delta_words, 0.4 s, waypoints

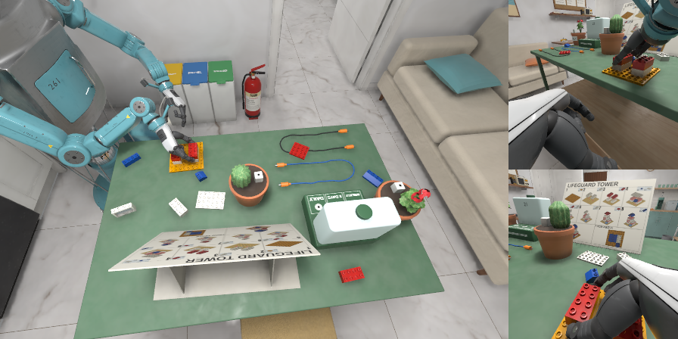R -231 720 519, 63 77 7, 14 -2 -99, 42, tips 21 8 124, 18 84 126, 6 45 63. L -346 779 722, -18 79 -59, -96 0 29, 46, tips 15 -5 124, 15 -89 125, 6 -43 74. Base. Camera 756, 1 85 52, 100 -1 0

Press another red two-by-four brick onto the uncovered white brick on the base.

R right 1 up 11 tipaway 0 open 12t496492500i498510500m500498508 L right 0 close 1t500500500m500500500 B500500500
